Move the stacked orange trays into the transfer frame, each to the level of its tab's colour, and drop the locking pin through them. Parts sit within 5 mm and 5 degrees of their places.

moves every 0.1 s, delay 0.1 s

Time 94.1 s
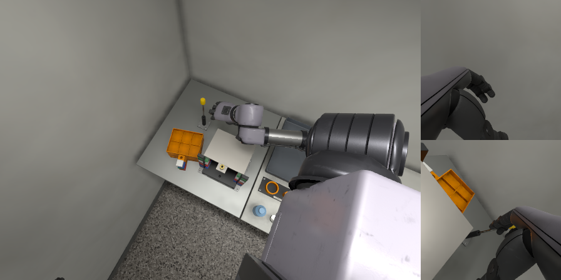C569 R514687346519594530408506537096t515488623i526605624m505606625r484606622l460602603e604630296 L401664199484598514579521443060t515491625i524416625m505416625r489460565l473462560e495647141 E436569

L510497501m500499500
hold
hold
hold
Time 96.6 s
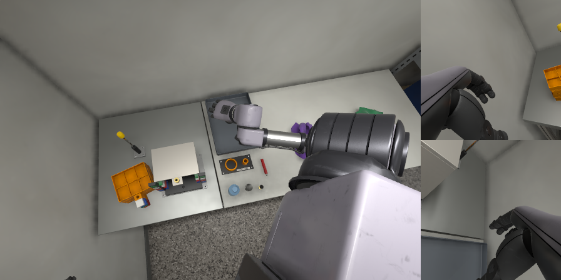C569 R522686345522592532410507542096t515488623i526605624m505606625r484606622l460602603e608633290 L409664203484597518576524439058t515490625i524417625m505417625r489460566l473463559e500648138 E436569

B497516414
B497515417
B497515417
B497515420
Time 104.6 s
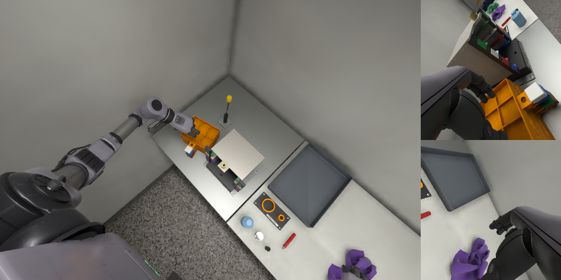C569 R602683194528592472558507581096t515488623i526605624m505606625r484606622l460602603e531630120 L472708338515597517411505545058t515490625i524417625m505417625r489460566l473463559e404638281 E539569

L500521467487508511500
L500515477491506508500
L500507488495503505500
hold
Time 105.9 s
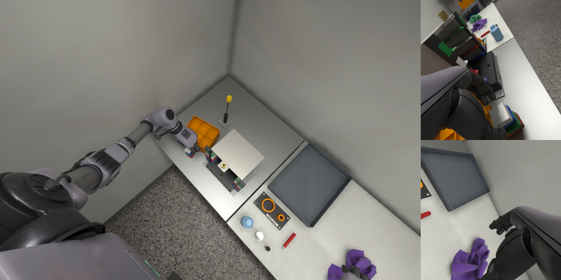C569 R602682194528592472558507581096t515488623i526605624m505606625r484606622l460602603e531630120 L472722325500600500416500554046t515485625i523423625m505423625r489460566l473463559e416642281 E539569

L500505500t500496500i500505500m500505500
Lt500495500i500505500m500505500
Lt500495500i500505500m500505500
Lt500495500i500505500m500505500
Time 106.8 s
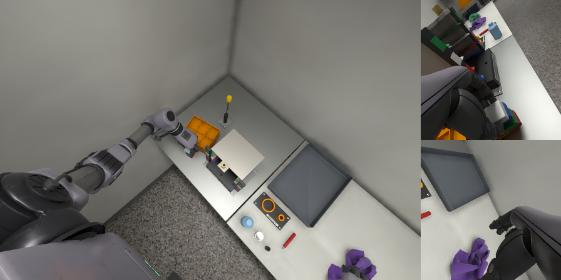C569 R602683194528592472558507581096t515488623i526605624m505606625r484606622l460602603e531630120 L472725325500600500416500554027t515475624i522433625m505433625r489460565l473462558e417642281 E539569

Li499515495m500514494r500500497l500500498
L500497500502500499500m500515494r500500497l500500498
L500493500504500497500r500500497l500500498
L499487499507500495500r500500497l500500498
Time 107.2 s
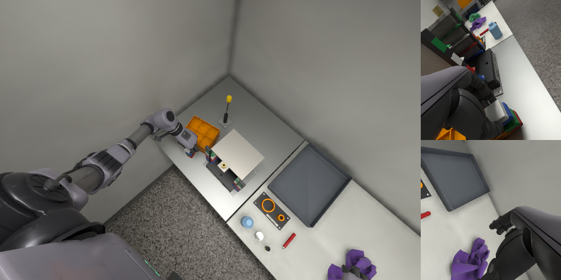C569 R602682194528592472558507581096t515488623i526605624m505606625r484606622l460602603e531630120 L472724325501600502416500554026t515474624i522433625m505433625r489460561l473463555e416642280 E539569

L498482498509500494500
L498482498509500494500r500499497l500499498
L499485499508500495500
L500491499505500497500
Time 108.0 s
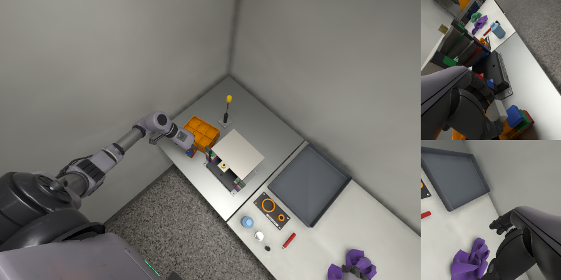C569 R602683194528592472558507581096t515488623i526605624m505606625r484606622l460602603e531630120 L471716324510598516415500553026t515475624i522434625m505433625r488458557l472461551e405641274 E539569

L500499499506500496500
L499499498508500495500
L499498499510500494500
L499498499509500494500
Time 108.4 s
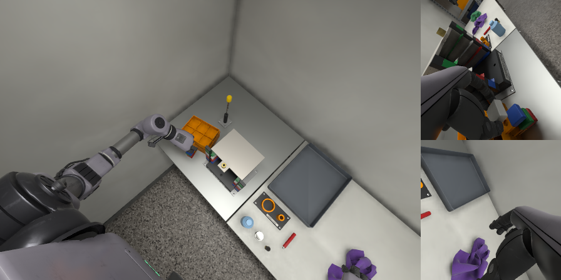C569 R602682194528592472558507581096t515488623i526605624m505606625r484606622l460602603e531630120 L472715324516596524416500553026t515475624i522434625m505433625r488457556l472460550e402641271 E539569

L499499499507500496500
L499499499504500497500
hold
hold
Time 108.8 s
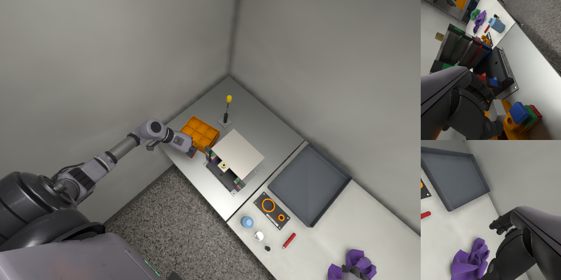C569 R602682194528592472558507581096t515488623i526605624m505606625r484606622l460602603e531630120 L471715324521593532416501553025t515474624i522433625m505435624r488457556l472460550e399640267 E539569

hold
L500503500500500501500t503476492i499513497m500509497
L500506500499500501500t502479493i499511497m500508497
L501509500498500502500t502481495m500507498
L500512500497500503500t502483496i499510497m500506498
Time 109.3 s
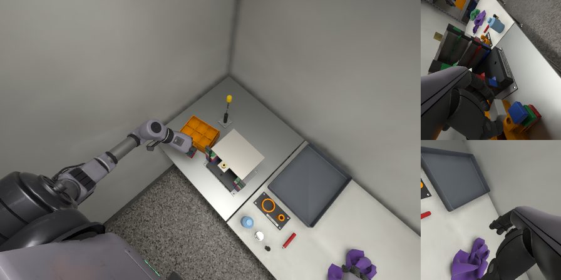C569 R602683194528592472558507581096t515488623i526605624m505606625r484606622l460602603e531630120 L471716324520593531416501554025t515474624i522433626m505435624r488457556l472460550e399641267 E539569

L500513500497500503500t501487497i499508498m500504499
L499513500497500503500t501490498i499507498m500502500
L500511500497500503500i500506498
L500509500497500502500m500501501
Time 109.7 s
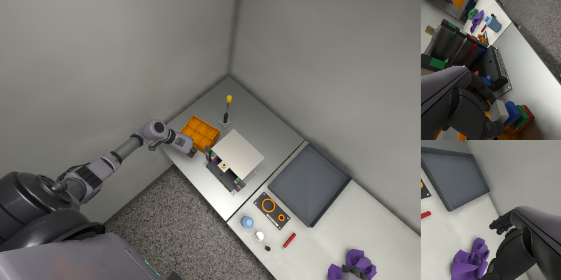C569 R602683194528592472558507581096t515488623i526605624m505606625r484606622l460602603e531630120 L471721324517595527416500554026t516475625i522433626m505435624r488457556l472460550e403642269 E539569

L501507501497500502500
L500505501m500500501
Lt500487497
Lt500486497i500507499m500501501
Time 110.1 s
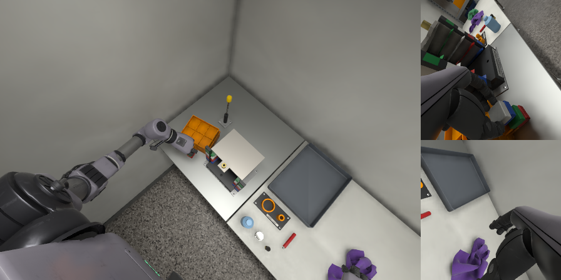C569 R602683194528592472558507581096t515488623i526605624m505606625r484606622l460602603e531630120 L471724324515596524416500554027t516476625i522433625m505436623r488457556l472460550e406643270 E539569

L500502500t500485496
Lt500487497m500501501
Lt500492498i500504499m500500501
L501500501t500498499i500501499
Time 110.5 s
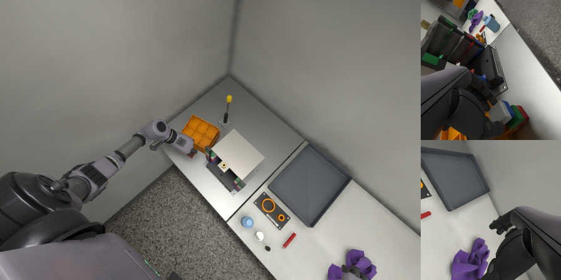C569 R602683194528592472558507581096t515488623i526605624m505606625r484606622l460602603e531630120 L471724324515596524416500554026t516475625i522433626m505435624r488457556l472460550e406643270 E539569

L501499501t500501500i500500499m500500499
L500498501i500499500m500499500
L500498500t500501500m500498500
Li500498500
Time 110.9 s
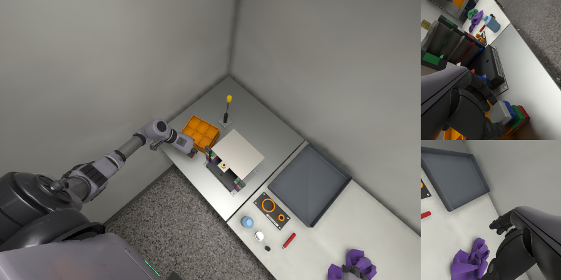C569 R602683194528592472558507581096t515488623i526605624m505606625r484606622l460602603e531630120 L471724324515596524416500554029t515478625i522432625m505435623r488457556l472460550e406643270 E539569

Lt500503500i500497500m500496501
L500499500t500505500i501493500m500491501r500501503l500501503
L500496501499500500500t500505500i501493500m500490501r500501505l500501504
L500489501498500501500t500503500m500494501r500501506l500501505
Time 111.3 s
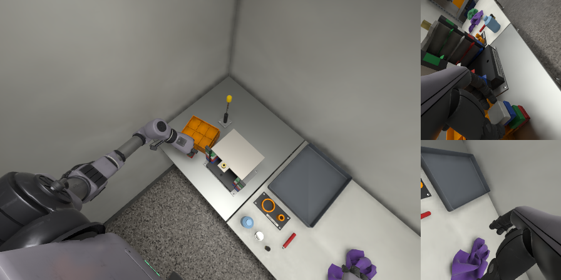C569 R602682194528592472558507581096t515488623i526605624m505606625r484606622l460602603e531630120 L471723324515596524416499554036t515480625i523428625m505430624r488458556l472460551e406643270 E539569

L500483501497499502500r500501506l500501505
L500481503495496502500m500499501r500501505l500501504
L499481507494492502500r500501504l500501503
L498486513493484500500
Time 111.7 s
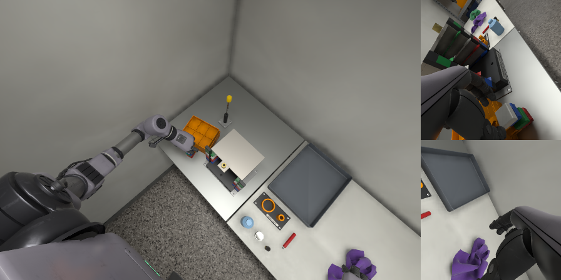C569 R602683194528592472558507581096t515488623i526605624m505606625r484606622l460602603e531630120 L471717324512597520414500552044t515483625i523423625m505424625r489459564l473462557e404641272 E539569

L497492517491477499500l500500501
L496497519491473497500l500500501
L497498521492472496500
L495499521493471495500
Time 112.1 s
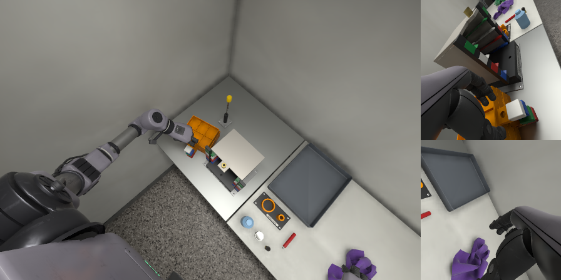C569 R602682194528592472558507581096t515488623i526605624m505606625r484606622l460602603e531630120 L470713331508599511403506524045t515483625i523423625m505423626r489460566l473462559e401639274 E539569

L495499521493471495500
L494499521493471494500
L495499521495471493500
L494500520496471492500
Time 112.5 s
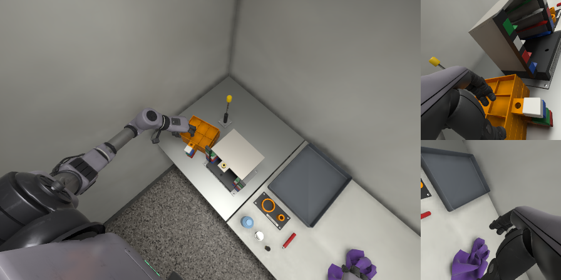C569 R602683194528592472558507581096t515488623i526605624m505606625r484606622l460602603e531630120 L468713339513599504403513482045t515483625i523423625m505423626r489460566l473462559e400639274 E539569

L494500519496471492500
L494500519497472492500
L495501518499474493500
L496501513500480494500
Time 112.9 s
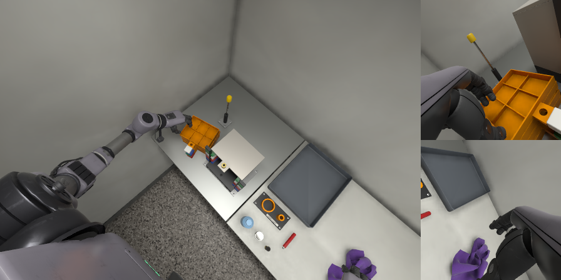C569 R602683194528592472558507581096t515488623i526605624m505606625r484606622l460602603e531630120 L466712348523597504421521443045t515483625i523423625m505423626r489460566l473462559e399639271 E539569

L497501508500486496500
L498501504
L500500501501498500500
L501500500
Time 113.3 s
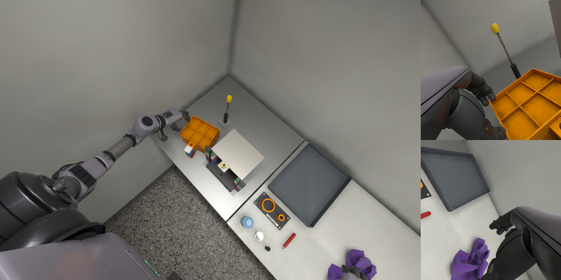C569 R602683194528592472558507581096t515488623i526605624m505606625r484606622l460602603e531630120 L465712352527596509436525428045t515483625i523423625m505423626r489460566l473462559e399640269 E539569

hold
B500499501
B503491508
L500500500 B507477522
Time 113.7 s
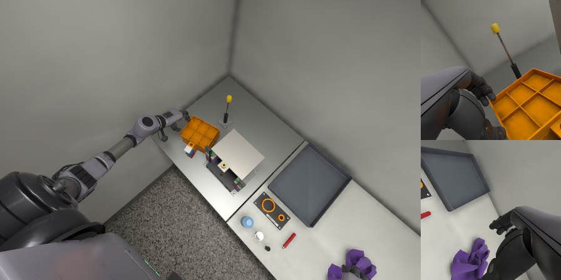C569 R602683194528592472558507581096t515488623i526605624m505606625r484606622l460602603e531630120 L465712352527596510436526427045t515483625i523423625m505423626r489460566l473462559e399640269 E539569

B512461536
B516451544
B516450545
B515456541
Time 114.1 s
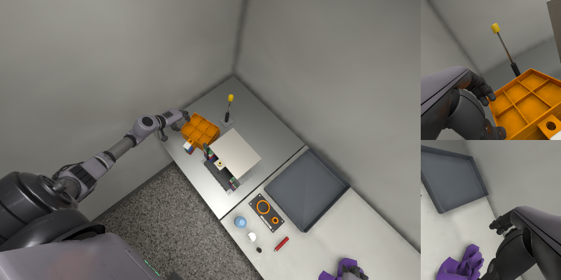C569 R608683197529592472557507582096t515488623i526605624m505606625r484606622l460602603e538631122 L468713353527596510438525426045t515483625i523423625m505423626r489460566l473462559e404641269 E539569

B510469529
B505485514
hold
hold
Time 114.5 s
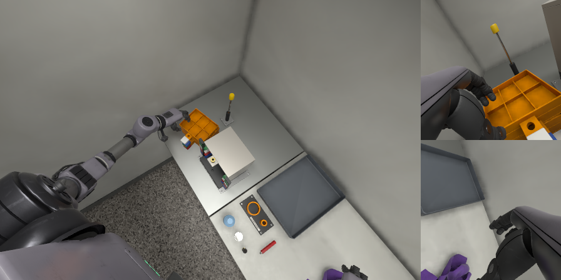C569 R606684195528592472558507581096t515488623i526605624m505606625r484606622l460602603e535633121 L467715352527596510437526427045t515483625i523423625m505423626r489460566l473462559e402643269 E539569

hold
hold
hold
hold
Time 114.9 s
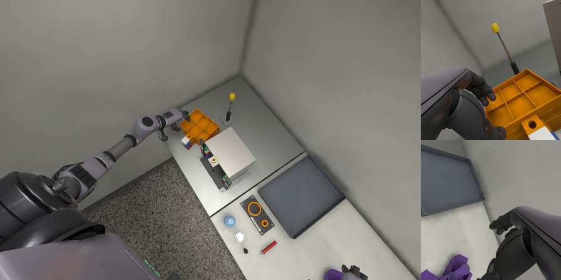C569 R605685195528592472558507581096t515488623i526605624m505606625r484606622l460602603e534633120 L467715352527596510436526427045t515483625i523423625m505423626r489460566l473462559e402642269 E539569

L500505500t500496500i500503500m500504500
L500510499t500494500i500505500m500506500
L501515499
L500517499t500495500i500505500m500506500
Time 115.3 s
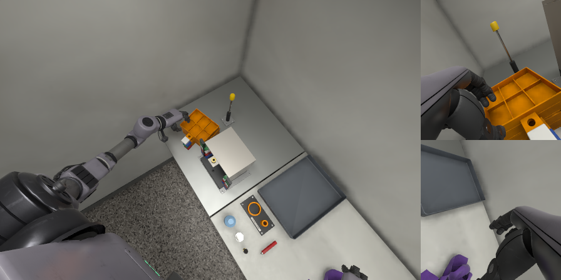C569 R605685195528592472558507581096t515488623i526605624m505606625r484606622l460602603e534633120 L467717352527596510436525427039t515480625i523426625m505427626r489460566l473462559e403643269 E539569

L500517500t500495500i500505500m500506500
L500515500t500495500i500505500m500506500
L500513500t500495500i500505500m500506500
L500512499t500495500i500505500m500506500
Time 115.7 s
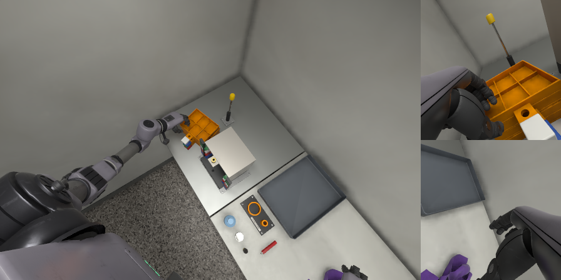C569 R605685195528592472558507581096t515488623i526605624m505606625r484606622l460602603e534633120 L467723352527596510436526427026t515474625i522432625m505434626r489460566l473462559e409646268 E539569

L500508500t500495500i500505500m500506500
L500504501t500495500i500505500m500506500
Lt500495500i500505500m500506500
Lt500495500i500505500m500506500
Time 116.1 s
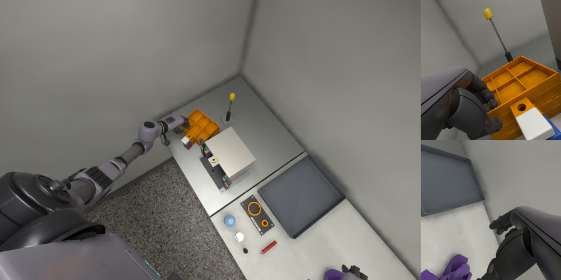C569 R605685195528592472558507581096t515488623i526605624m505606625r484606622l460602603e534633120 L467727352527596510436526427014t515469625i522438625m505441626r489460566l473462559e412647269 E539569

Lt500494500i500505500m500506500
Lt500494500i499505500
Lt500494500i499505500m500503499
Lt500498499i500504500
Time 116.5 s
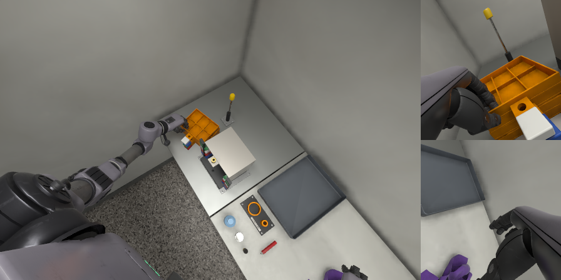C569 R605685195528592472558507581096t515488623i526605624m505606625r484606622l460602603e534633120 L467727352527596510436526427002t515463625i521444626m505447626r489460566l473462559e412647269 E539569

Lt501488495i500505498m500508496r500500499l500500499
Lt502477490i499510495m500513493r500500497l500500497
Lt504470485i499513493m500516490
Lt504471486m500516491r500500497
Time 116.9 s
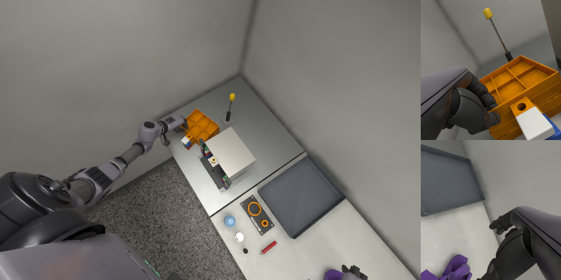C569 R605685195528592472558507581096t515488623i526605624m505606625r484606622l460602603e534633120 L467727352527596510436526427000t515461624i521447625m505448626r489460565l473462558e412647269 E539569

Lr500500497l500500498
L501499500l500500498
L500494500501500499500r500500497l500500498
L500489500l500500498
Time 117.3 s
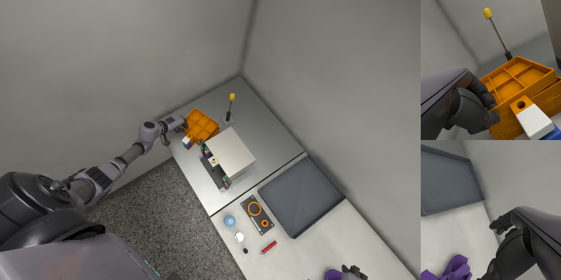C569 R605685195528592472558507581096t515488623i526605624m505606625r484606622l460602603e534633120 L467727352527596510436526427000t515460624i521447625m505449625r489460561l473462555e412647269 E539569

L499483500502500498500r500499497l500499498
L500479500503500497500
L499481499
L500486500501500498500i499516493r500499498l500499498
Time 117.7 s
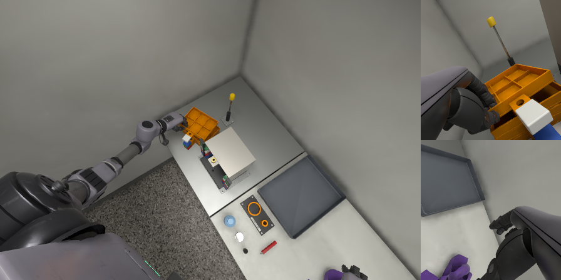C569 R605685195528592472558507581096t515488623i526605624m505606625r484606622l460602603e534632120 L467721352529595513437529428000t516459624i521445625m505449625r488459558l473462553e407646267 E539569

L501492501
hold
Lt503474488r500499499l500499499
hold
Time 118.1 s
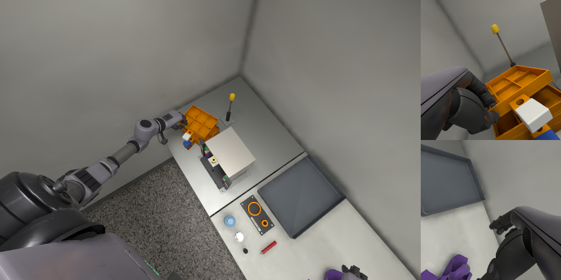C569 R605685195528592472558507581096t515488623i526605624m505606625r484606622l460602603e534633120 L467717352531594514438531428000t516459624i521445625m505449625r488458556l472461551e404645266 E539569

L500499500
hold
L500499500501500499500
L499499500503500497500
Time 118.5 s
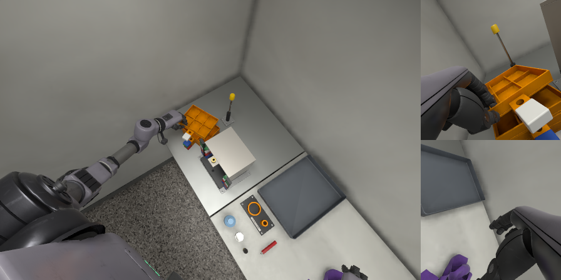C569 R605685195528592472558507581096t515488623i526605624m505606625r484606622l460602603e534633120 L467717352531594514438531428000t516459624i521445625m505449625r488457555l472460551e404645266 E539569

L496498498504500496500
L491497495504500495500
L482496491505501494500
L472495486504501495500
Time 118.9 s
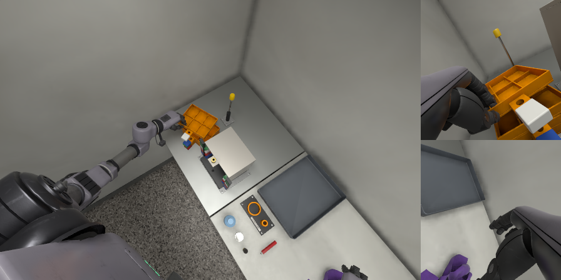C569 R605685195528592472558507581096t515488623i526605624m505606625r484606622l460602603e534633120 L465716352535592518439537430000t516459624i521445625m505449625r488457555l472460551e404645263 E539569

L463494480503502497500
L459493475502503498500
L459493469501505499500
L462494464500506500500
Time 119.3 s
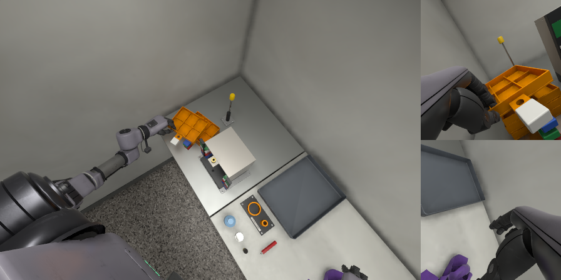C569 R605685195528592472558507581096t515488623i526605624m505606625r484606622l460602603e535632120 L452713344540589521439543434000t516459624i521445625m505449625r488457555l472460551e393640256 E539569

L471494460500508499500
L481494456500509499500
L494494453500510500500
L505495452500511500500
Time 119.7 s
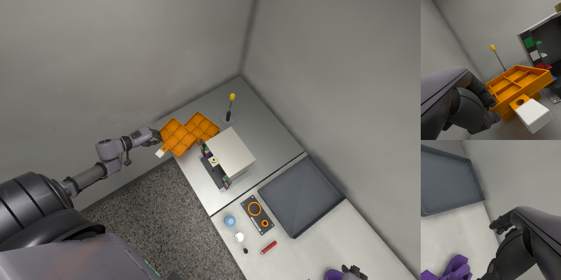C569 R605685195528592472558507581096t515488623i526605624m505606625r484606622l460602603e535632120 L439711327542589516432543441000t516459624i521445625m505449625r488457555l472460551e379630248 E539569

L516496453499511499500
L524495455499511499500
L530495458500510499500
L533495460500509499500
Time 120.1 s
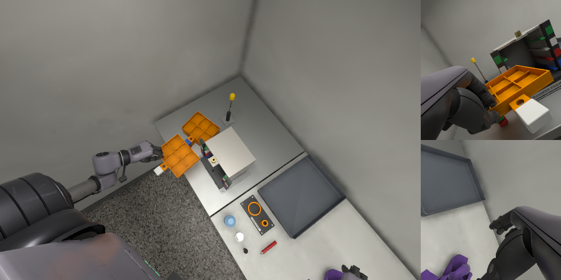C569 R605685195528592472558507581096t515488623i526605624m505606625r484606622l460602603e534633120 L445709307544589510424543452000t516459624i521445625m505449625r488457555l472460551e376627239 E539569

L535495463499508499500
L534496471499506500500
L531497480499505500500
L527497490
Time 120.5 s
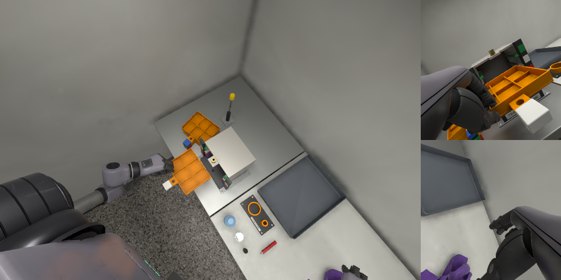C569 R605685195528592472558507581096t515488623i526605624m505606625r484606622l460602603e534633121 L458707292545589505419543460000t516459624i521445625m505449625r488457555l472460551e380629230 E539569

L519498498499502499500
L512499503
L506500503
L503500502
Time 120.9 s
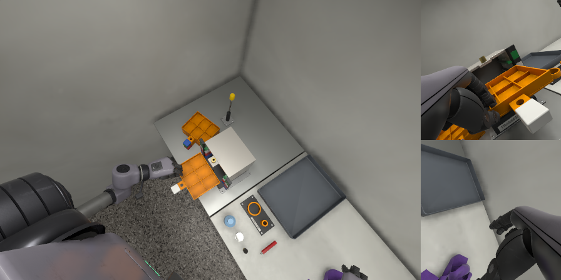C569 R605685195528592472558507581096t515488623i526605624m505606625r484606622l460602603e534633120 L467706289545589503418543462000t516459624i521445625m505449625r488457555l472460551e384632228 E539569

Lt502474488i499517492
hold
hold
L501500501
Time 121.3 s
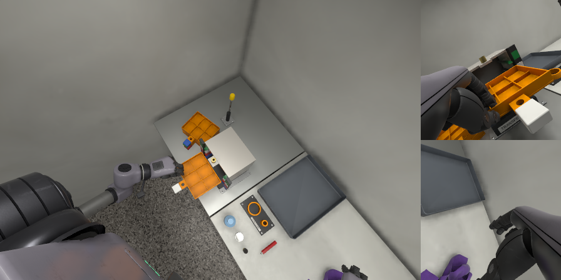C569 R605685195528592472558507581096t515488623i526605624m505606625r484606622l460602603e534633120 L467706290545589503418543462000t516459624i521445625m505449625r488457555l472460551e385633229 E539569

L502500502
L504500503
L506500504
L508500505
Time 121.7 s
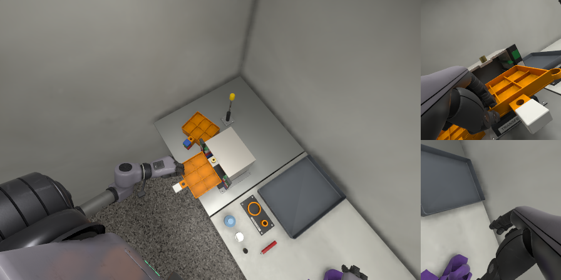C569 R605685195528592472558507581096t515488623i526605624m505606625r484606622l460602603e534633120 L468707291545589503418543462000t516459624i521445625m505449625r488457555l472460551e386634229 E539569

L508500506
L507500505
L505500503
hold
